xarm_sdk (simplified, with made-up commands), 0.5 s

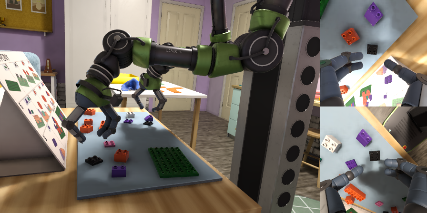R 346 -192 68, 1 0 -100, -73 68 -1, 42, tips 0 -30 130, 12 29 131, -12 29 131. L 581 113 69, 1 -1 -100, 85 53 1, 43, tips 0 31 129, 12 -29 130, -12 -29 130. Base. Camera 617 661 278, -35 -91 -21, -94 34 7
right.set_servo_cartesian([345.6, -192.2, 67.6, -179.6, 0.1, -132.8])
right.set_gripper_position(286)
right.move_thumb(0.0, -30.2, 129.7)
right.move_index(11.5, 29.4, 130.5)
right.move_middle(-11.5, 29.4, 130.5)
left.set_servo_cartesian([581.0, 113.0, 68.6, 179.6, 0.7, 121.8])
left.set_gripper_position(287)
left.move_thumb(0.0, 30.5, 129.1)
left.move_index(11.5, -29.1, 130.4)
left.move_middle(-11.5, -29.1, 130.4)
base.move(0.0, 0.0, 0.0)

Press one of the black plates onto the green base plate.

right.set_servo_cartesian([345.7, -192.4, 49.7, -179.6, 0.1, -132.8])
right.move_thumb(0.0, -30.4, 129.8)
right.move_index(11.5, 29.8, 130.7)
right.move_middle(-11.5, 29.8, 130.7)
left.set_servo_cartesian([581.3, 112.4, 50.9, 179.6, 0.7, 121.8])
left.set_gripper_position(288)
left.move_thumb(0.0, 30.8, 129.2)
left.move_index(11.5, -29.7, 130.6)
left.move_middle(-11.5, -29.7, 130.6)
base.move(-0.1, -0.1, 0.0)
